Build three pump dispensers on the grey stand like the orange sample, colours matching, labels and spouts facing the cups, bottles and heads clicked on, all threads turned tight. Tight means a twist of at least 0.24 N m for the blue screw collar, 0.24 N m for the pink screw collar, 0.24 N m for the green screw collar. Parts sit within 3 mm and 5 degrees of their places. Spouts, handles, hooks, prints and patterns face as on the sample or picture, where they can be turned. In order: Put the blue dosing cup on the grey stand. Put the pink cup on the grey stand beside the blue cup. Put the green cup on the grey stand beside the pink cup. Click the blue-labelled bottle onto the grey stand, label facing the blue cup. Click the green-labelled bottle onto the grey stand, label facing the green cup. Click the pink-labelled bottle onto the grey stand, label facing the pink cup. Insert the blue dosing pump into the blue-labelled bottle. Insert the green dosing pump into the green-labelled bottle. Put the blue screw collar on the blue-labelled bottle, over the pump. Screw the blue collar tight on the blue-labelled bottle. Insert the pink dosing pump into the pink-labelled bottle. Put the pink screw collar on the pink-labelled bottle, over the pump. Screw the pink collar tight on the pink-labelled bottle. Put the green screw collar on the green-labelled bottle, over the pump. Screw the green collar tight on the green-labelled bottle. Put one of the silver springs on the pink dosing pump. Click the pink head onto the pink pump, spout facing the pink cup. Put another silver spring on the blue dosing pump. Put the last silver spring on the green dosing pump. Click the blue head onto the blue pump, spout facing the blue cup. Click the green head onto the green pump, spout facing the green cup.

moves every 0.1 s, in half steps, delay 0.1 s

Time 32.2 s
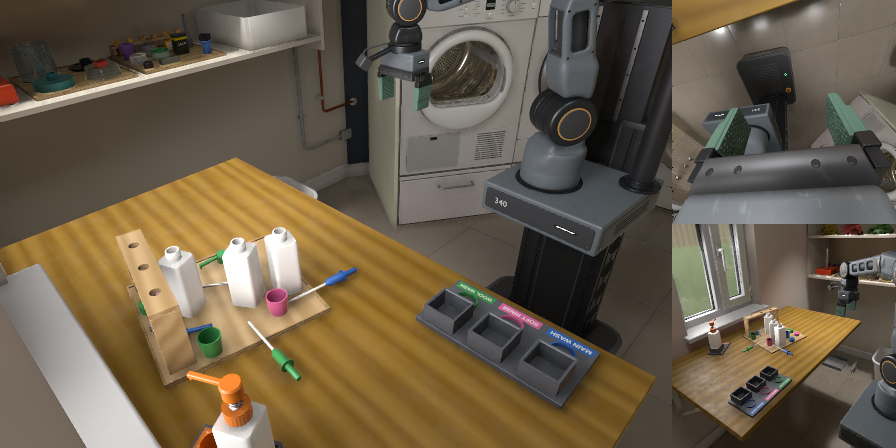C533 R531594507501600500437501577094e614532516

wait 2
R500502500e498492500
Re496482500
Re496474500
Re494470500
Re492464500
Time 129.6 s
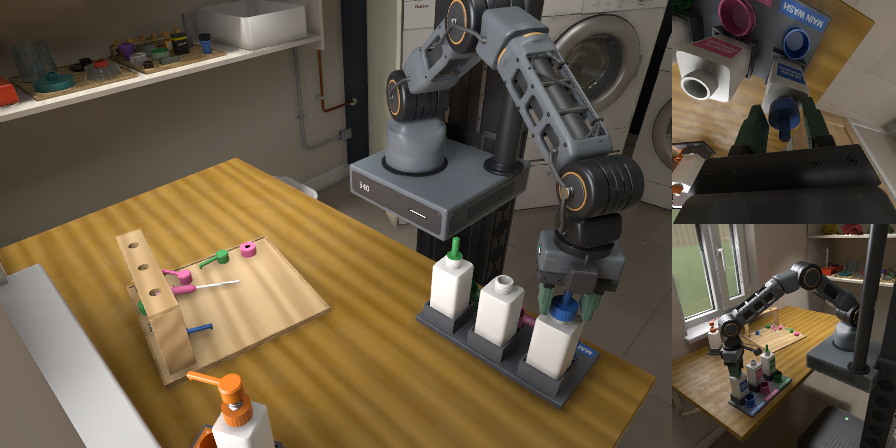C533 R574626377500600501597500474044e554542451

hold
R500500500500500500497
hold
R500500502500500500497
hold
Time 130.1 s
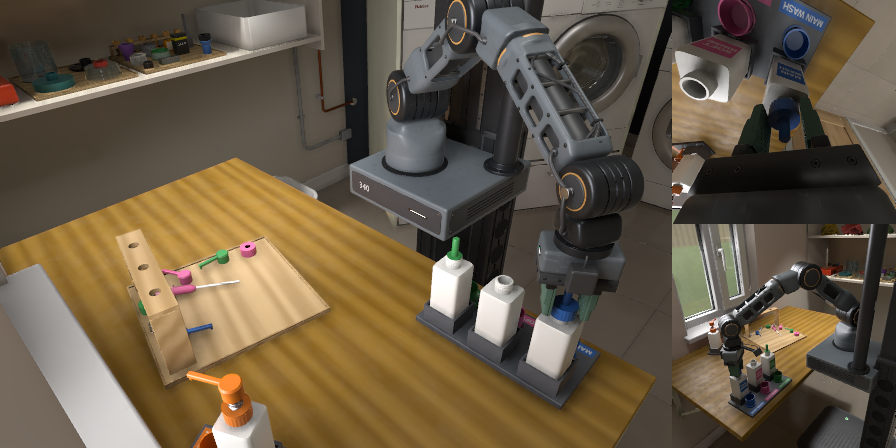C533 R574626377500600501597500474038e554542451

R500500500500500500497
hold
hold
R500500500500500500496
R500500500500500500509
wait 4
R500500500500548500500
R500502500500594500500
R500502500500616500500
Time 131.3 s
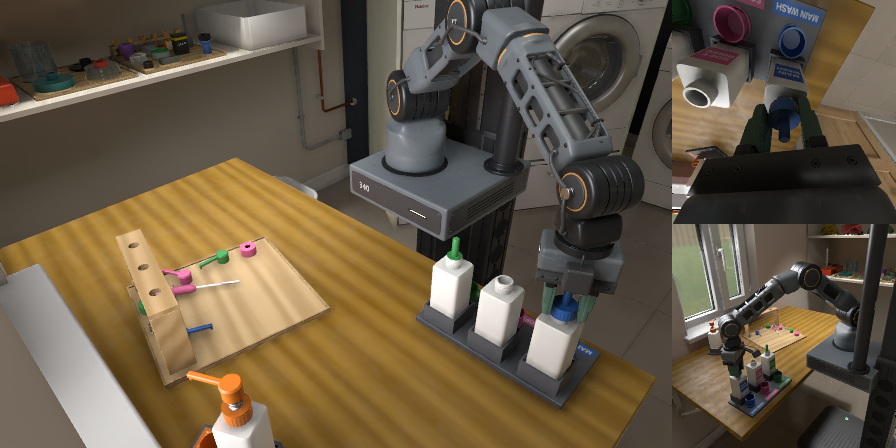C533 R574626377500600501589500454035e554542451

R500502500500618500500
R500502500500620500500
R500502500500620500500
R500502500500618500500
R500502500500618500500
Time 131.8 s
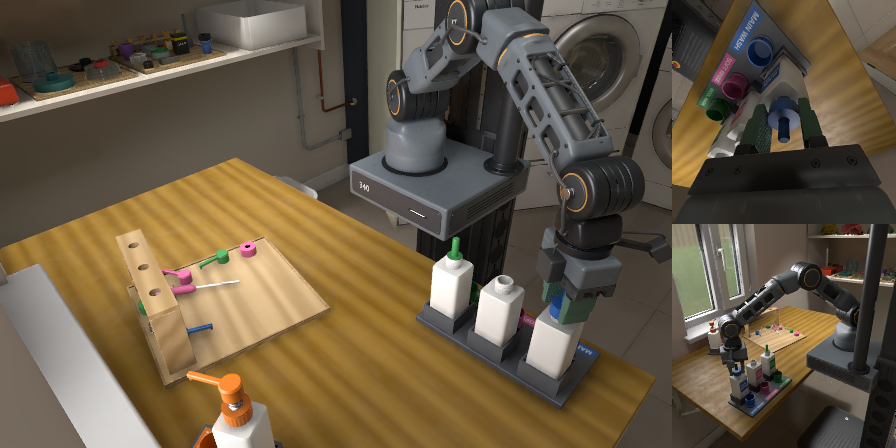C533 R574626377500600501503501400035e554542451

R500502500500618500500
R500502500500618500500
R500502500500620500500
R500502500500620500500
R500502500500620500500
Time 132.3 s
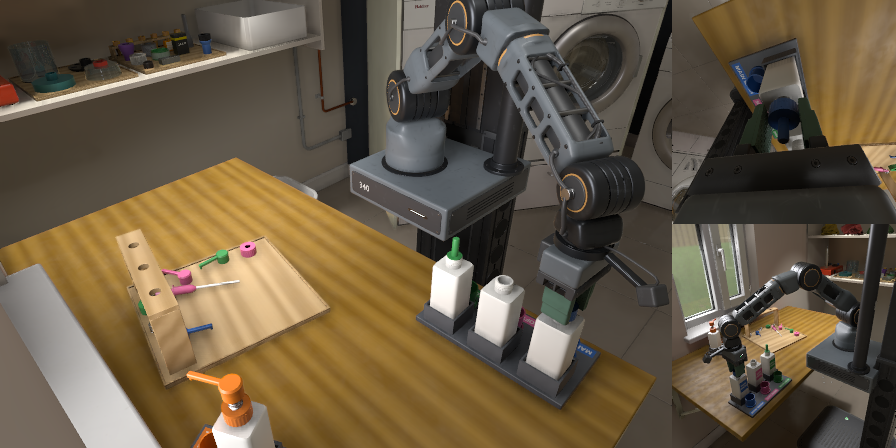C533 R574627377500600501414501448035e554542450

R500502500500618500500
R500502500500618500500
R500502500500618500500
R500502500500620500500
R500502500500620500500
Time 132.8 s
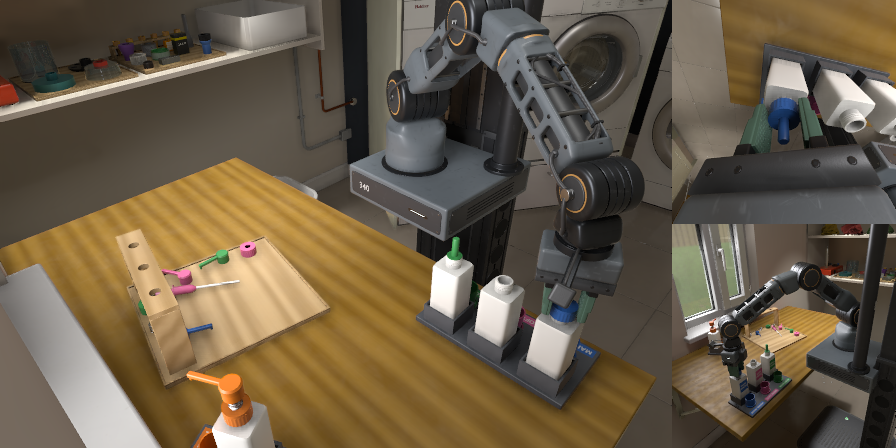C533 R574627377500600501413500549035e554542450

R500502500500618500500
R500502500500618500500
R500502500500620500500
R500502500500620500500
R500502500500618500500
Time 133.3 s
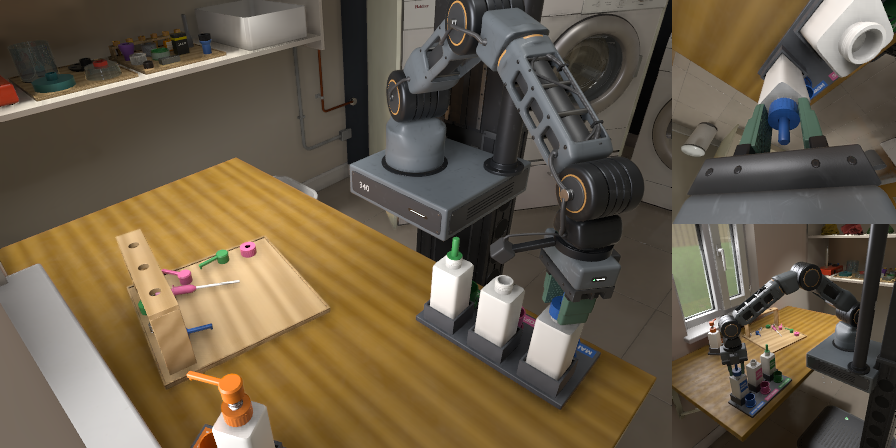C533 R574627377501600501501499600035e554542450

R500502500500618500500
R500502502500620500500
R500502502500612500500
R500502500500572500500
hold
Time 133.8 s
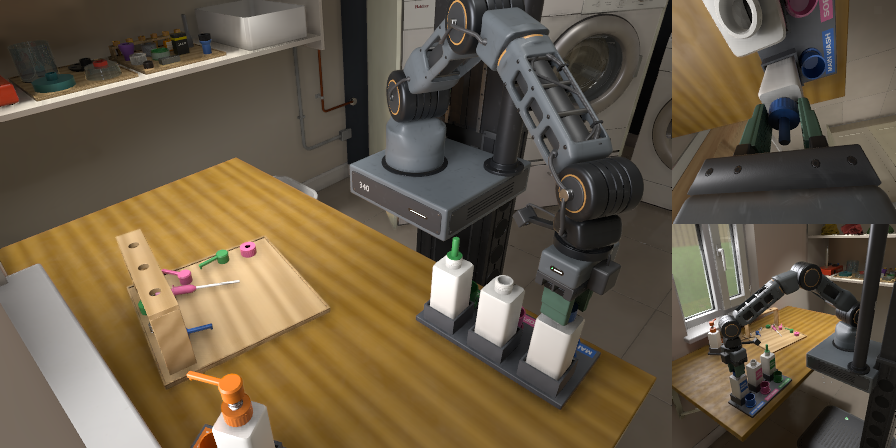C533 R574627377500600501585499552035e554542451

hold
R500502502500500500500
hold
hold
R500500500500500500500
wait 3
R500500500500500500510
R500500500500500500505
hold
hold
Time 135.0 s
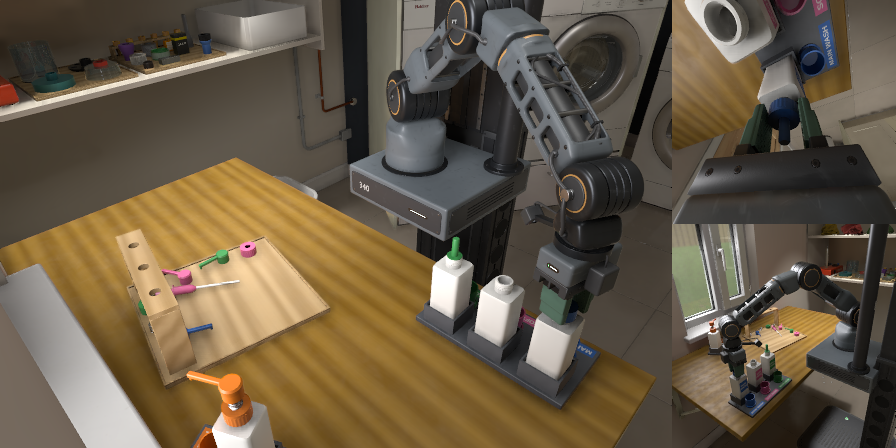C533 R574627377500600500588500547035e554542451

R500500500500496500500
R500498500500460500500
R500498502502414500500
R498498502500386500500
R498500500500380500500
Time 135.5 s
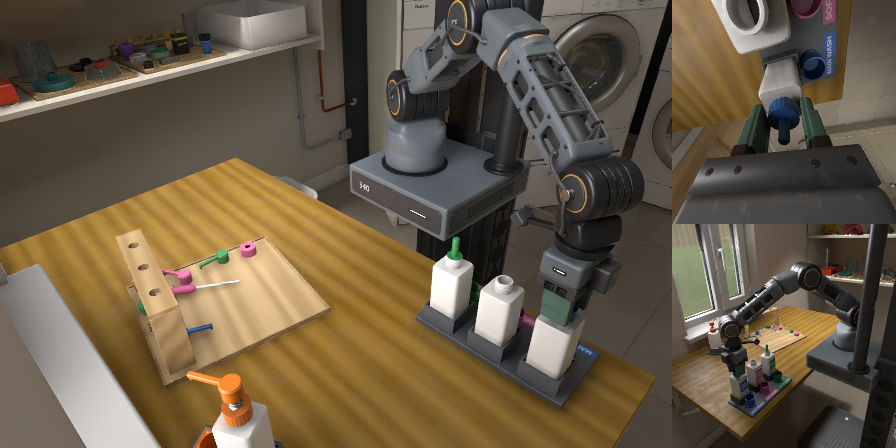C533 R574627377500600501571499571040e554542451

R500500500500378500500
R500500500500378500500
R500500500500378500500
R500500500500378500500
R500500500500378500500
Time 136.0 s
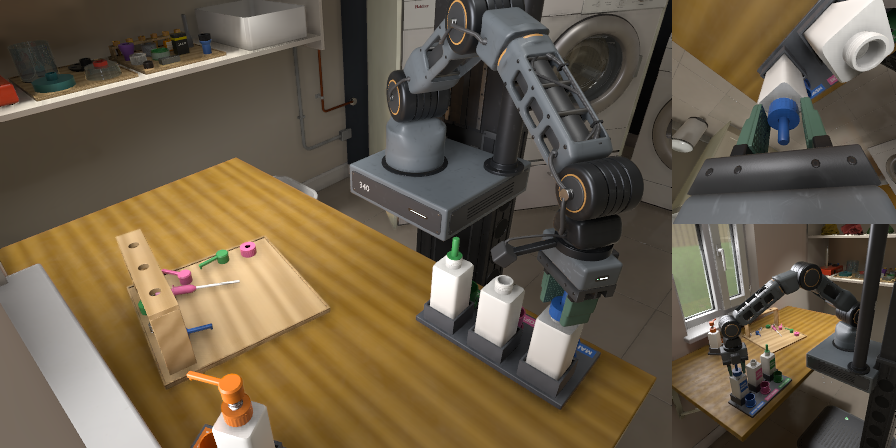C533 R574627377500600501471500596040e554542451

R500500500500378500500
R498500500500378500500
R500500500500378500500
R500500500500378500500
R500500500500378500500
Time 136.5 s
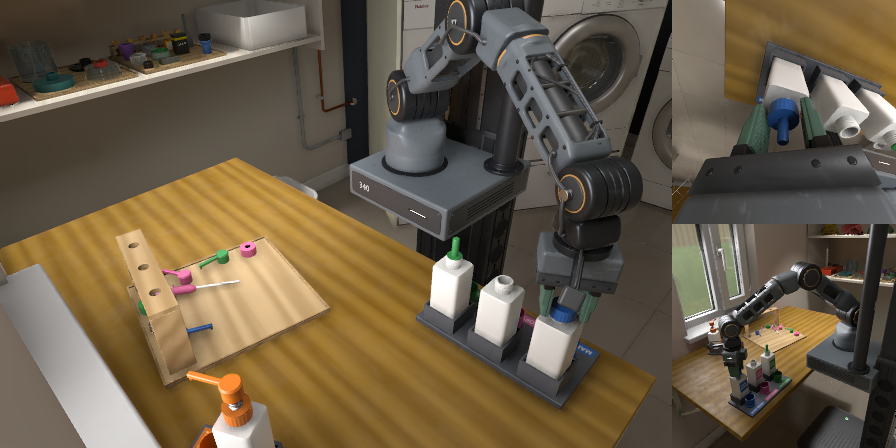C533 R574627377501600501402500518040e554542451

R500500500500380500500
R500500500500380500500
R500500500500378500500
R500500500500378500500
R500500500500378500500
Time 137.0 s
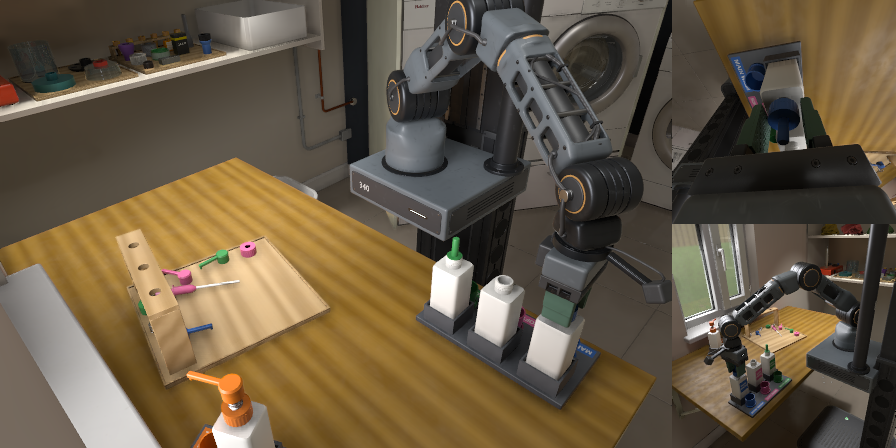C533 R574627377501600501438501422040e554542450

R500498500500378500500
R500498500498378500500
R500500502498378500500
R500500502500378500500
R500500500500382500497
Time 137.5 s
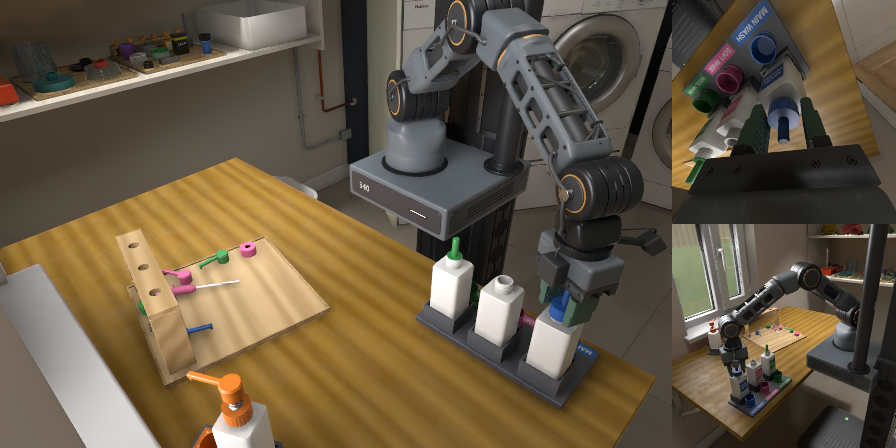C533 R574627377501600501540500409040e554542451

R500500500500418500500
R500500500500464500496
R500500500500492500500
R500500500
R500500500500500500497
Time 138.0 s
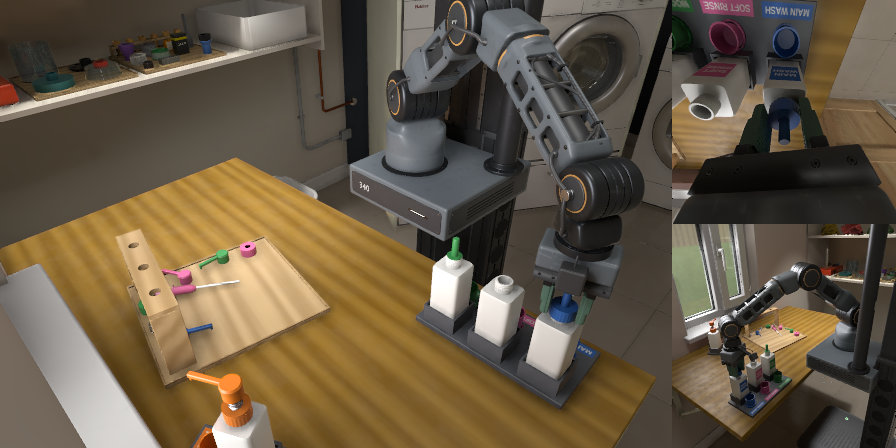C533 R574627377500600501585500447036e554542450

hold
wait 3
R500500500500548500500
R500502500500596500500
R500502500500620500500
R500502500500622500500
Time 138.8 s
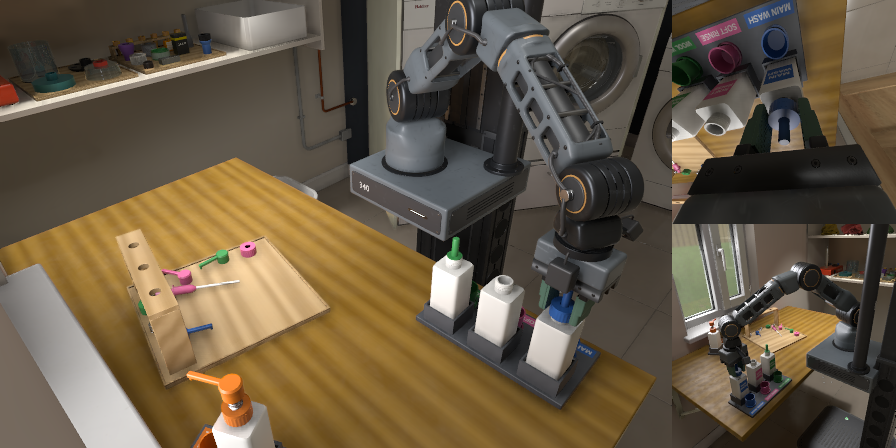C533 R574627377500600501554501416035e554542450

R498502500500622500500
R498502500500622500500
R498502500500622500500
R500502500500622500500
R500502500500622500500
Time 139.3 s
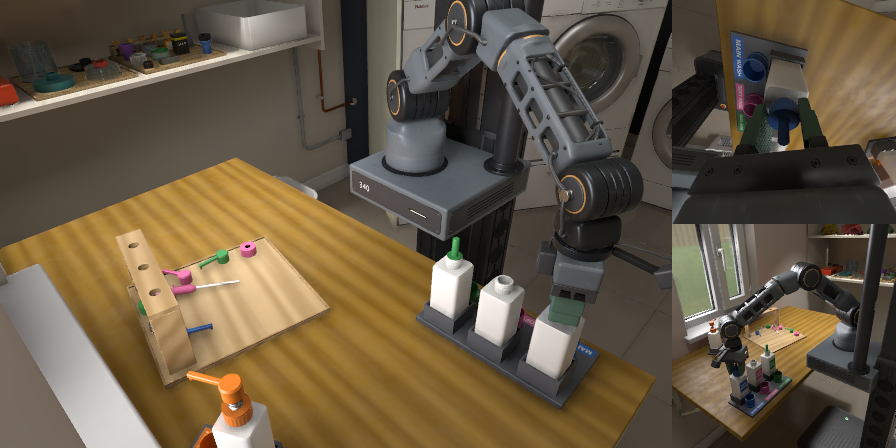C533 R574627377501600501451501413035e554542450

R500502502500622500500
R500502502500622500500
R500502502500622500500
R500502500500622500500
R500502500500622500500
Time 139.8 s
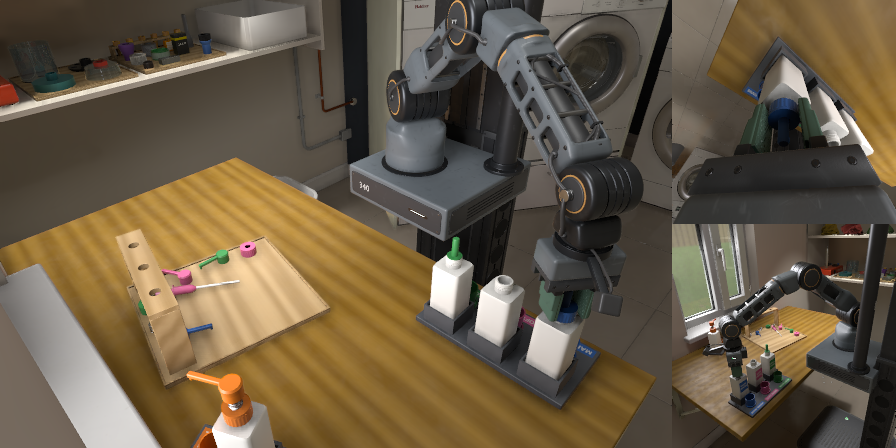C533 R574627377500600500400500503035e554542451

R500502500500622500500
R500502502500622498500
R500502500500622498500
R500502500500622500500
R500502500500622500500
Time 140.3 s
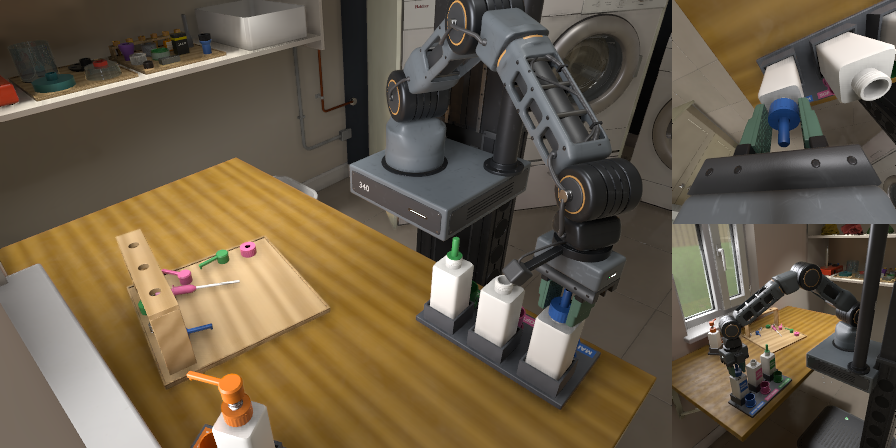C533 R574627377500600501456500590035e554542451

R500502500500622500500
R500502500500622500500
R500502500500622500500
R500502500500622500500
R500502500500614500500
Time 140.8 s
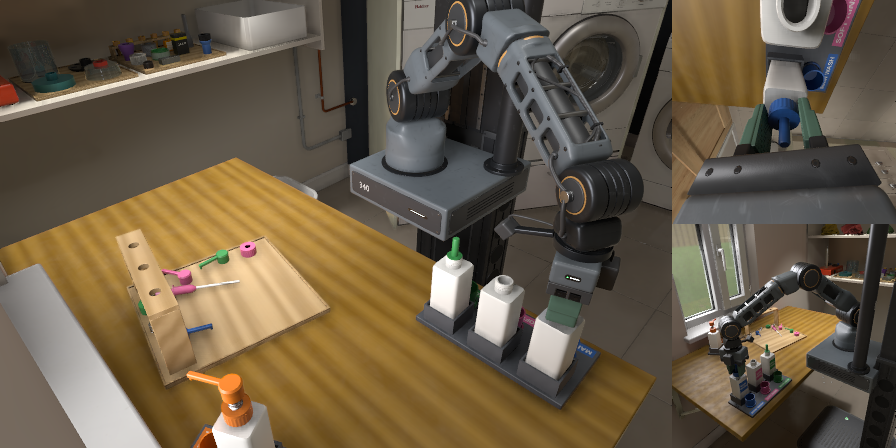C533 R574627377500600501559499581035e554542450

R500502500500574500500
R500502500500530500500
hold
hold
R500502500500498500505
hold
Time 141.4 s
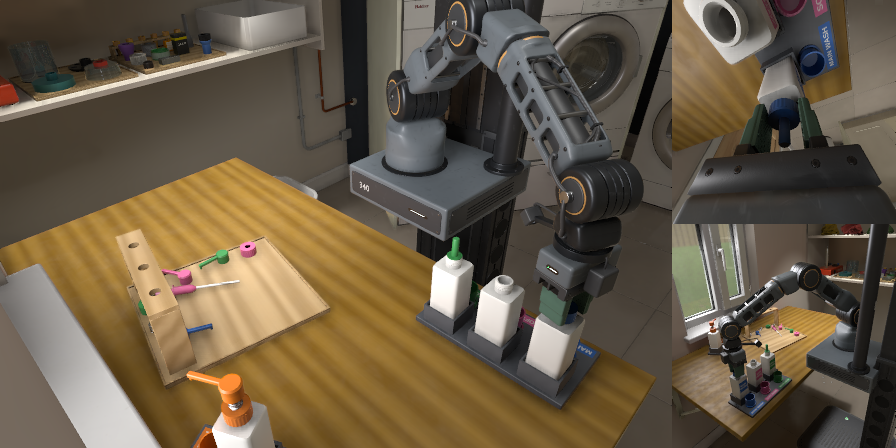C533 R574627377500600501588499547035e554543450

hold
hold
R500498500500492500500
R500498500500452500500
R500496500500408500500
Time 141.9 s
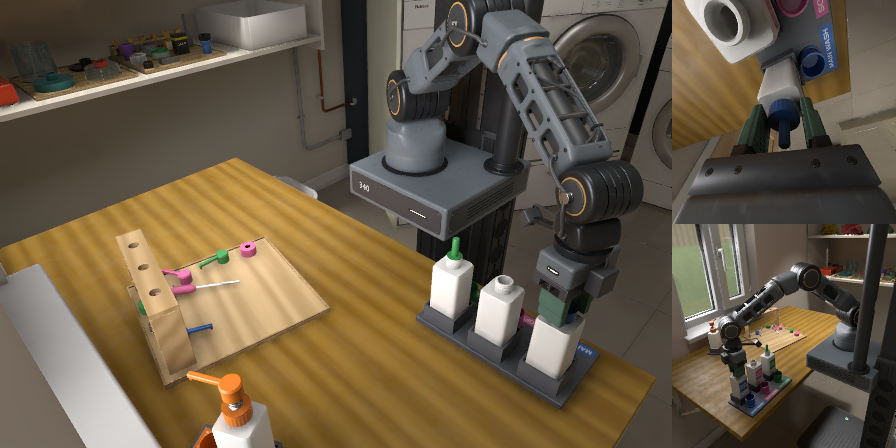C533 R574628377500600501585499552040e554543450

R500498500500384500500
R500498500500378500500
R500500500500378498500
R500500500500378498500
R498500502500378500500
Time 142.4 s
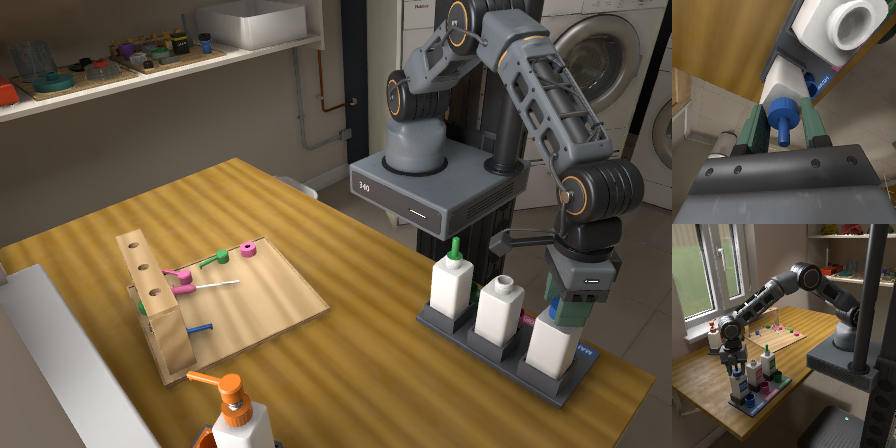C533 R574627377501600501499499600040e554543450

R498500502500378500500
R500500500500378500500
R500500500500378500500
R500500500500378500500
R500500500500378500500
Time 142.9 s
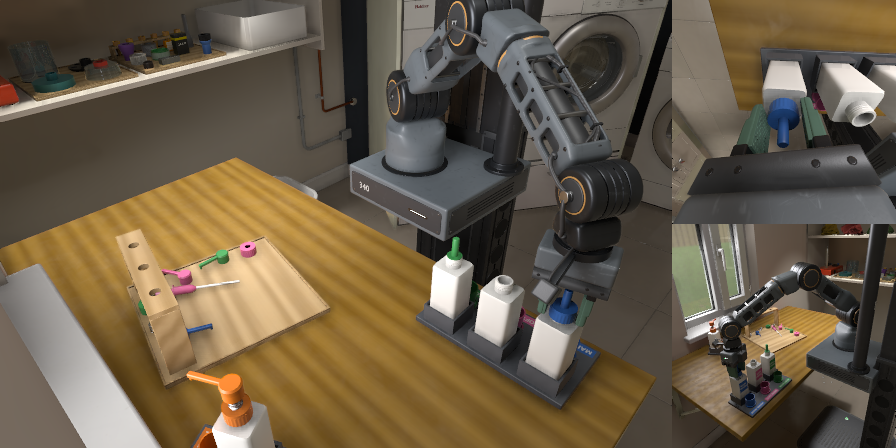C533 R574627377500600501411500545040e554542450

R500500500500380500500
R500500500500378500500
R500498500500378500500
R500498500500378500500
R500500500500378500500
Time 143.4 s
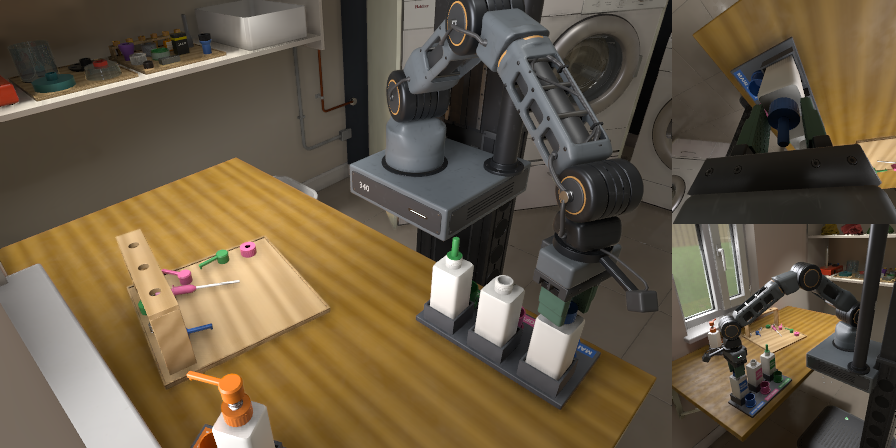C533 R574627377500600501418501442040e554542450

R500500500500378500500
R500500500500380500500
R500500500500378500500
R500500500500378500500
R500500500500378500500
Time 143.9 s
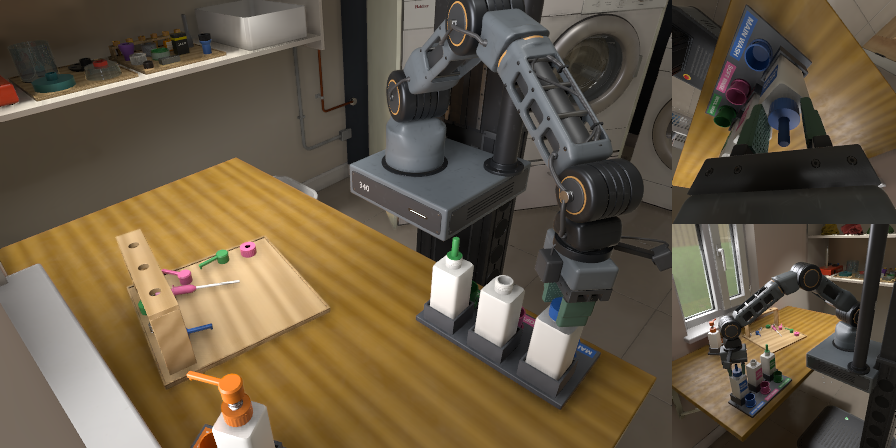C533 R574627377500600501513501401040e554542450

R500500502500380500500
R500500502500386500497
R500500500500426500496
hold
R500500500500496500497
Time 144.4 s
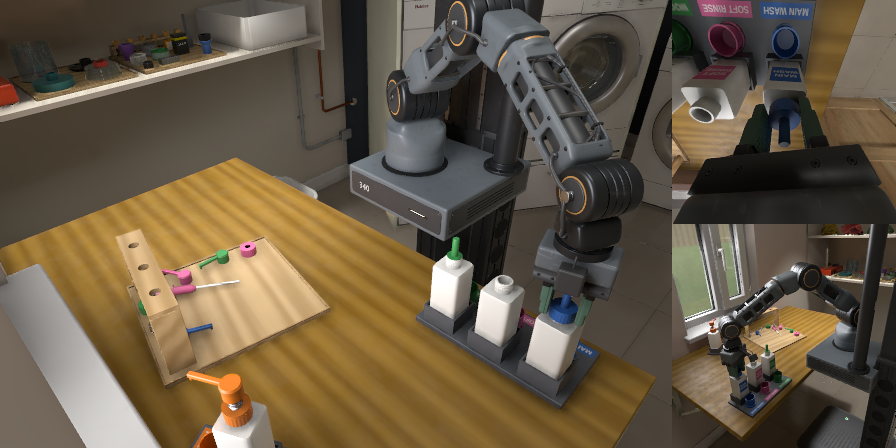C533 R574627377500600501584500446036e554542450

hold
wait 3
R500500500500548500493
R500502500500596500500
R498502500500618500493
R498502500500620500500
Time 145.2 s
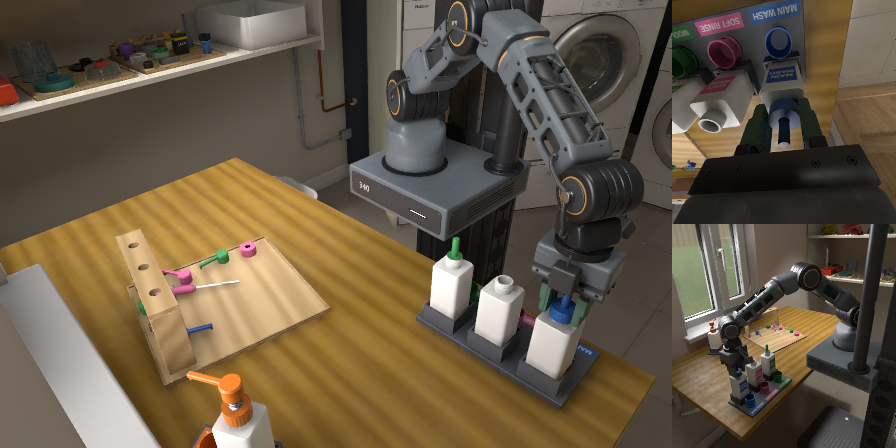C533 R574628377500600501562501422035e554543450

R498502500500620500500
R498502500500620500500
R498502500500622500500
R498502502500616500500
R498502502500594500500
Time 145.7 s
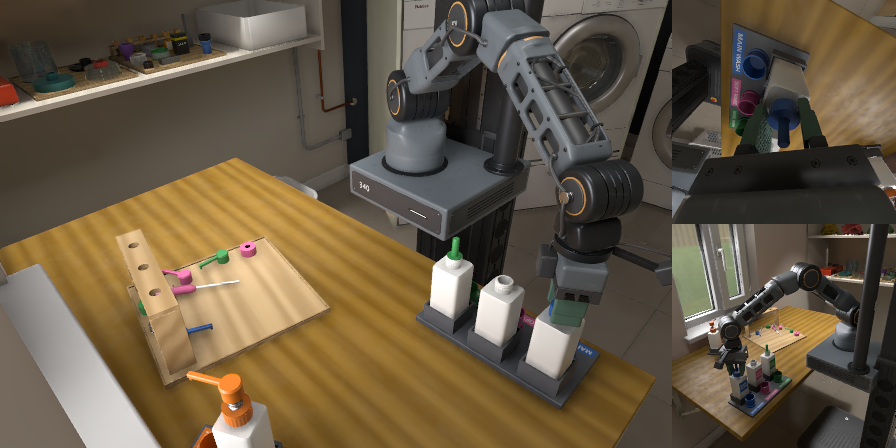C533 R574628377501600501462501408035e554543450

R500500500500484500500
hold
hold
hold
hold
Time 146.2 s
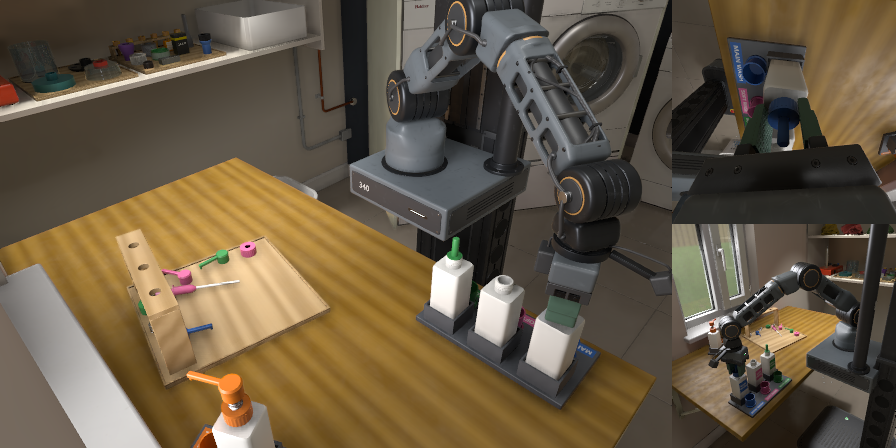C533 R574628377500600501450501413034e554542450

R502500498500506500490
R502500498500512500500
R500500498500518500500
R500500498500518500500
R500500500500514500500
